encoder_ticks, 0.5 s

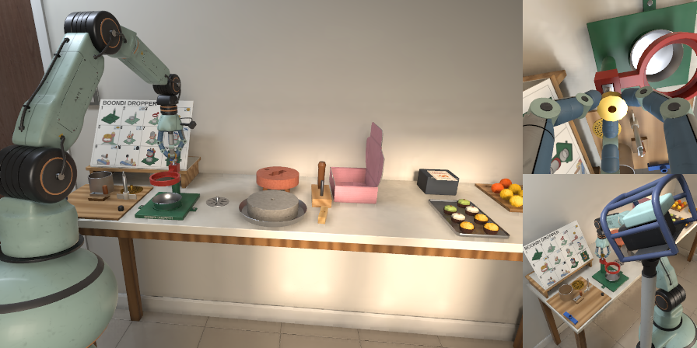R joints 0 26 88 1 59 -151, 529 0 181, 0 1 -100, -87 50 0, 24, tips 0 -18 146, 19 11 147, -17 10 146. Torso joints 281. Base. Camera -555 -659 525, 91 26 -33, 28 -96 0
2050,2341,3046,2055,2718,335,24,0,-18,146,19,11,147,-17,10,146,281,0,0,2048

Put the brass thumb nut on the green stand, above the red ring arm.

2049,2346,3047,2052,2711,338,9,0,-3,139,-2,0,136,4,0,134,281,0,0,2048
